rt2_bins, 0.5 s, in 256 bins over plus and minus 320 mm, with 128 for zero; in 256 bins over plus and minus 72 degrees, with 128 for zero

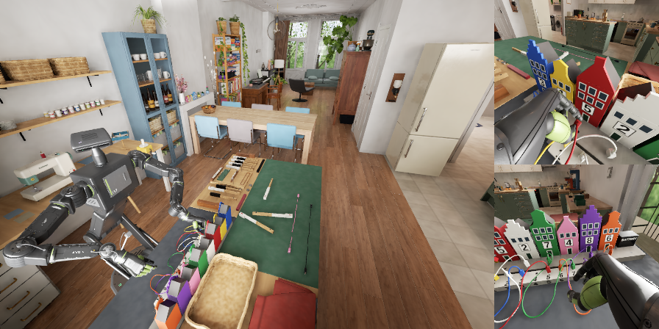R 518 -286 115, 28 54 -79, 90 -44 1, 10, tips 15 29 124, 15 65 125, 6 44 74, -10 40 66, -21 39 60. L 664 -27 102, 47 -41 -78, -65 -76 2, 0, tips 1 -39 121, 18 -52 125, 7 -45 62, -11 -43 56, -22 -42 51. Base. Camera 1183 -753 1077, -27 82 -51, 95 30 -2

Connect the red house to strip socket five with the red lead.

0 128 128 128 128 128 128 228 128 128 128 128 128 128 128 128 128 128 128 128 128 128 128 129 128 118 128 128 128 255 127 134 131 127 123 131 128 128 128 128 128 128 128 128 128 128 128 128
